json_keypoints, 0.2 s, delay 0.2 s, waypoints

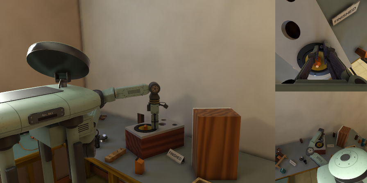R 756 -4 174, 0 0 -100, -76 -65 0, 13. Base. Camera -332 -899 701, 71 67 -21, 69 -73 -3
{"arm": {"points": [756.1, -4.3, 294.1, 769.1, 6.5, 174.1, 743.8, -15.2, 174.1]}, "base": [0.0, 0.0, 0.000]}

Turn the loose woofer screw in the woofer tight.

{"arm": {"points": [753.3, -10.2, 294.1, 752.3, 6.7, 174.1, 754.7, -26.5, 174.1]}, "base": [-0.4, -0.2, 0.000]}
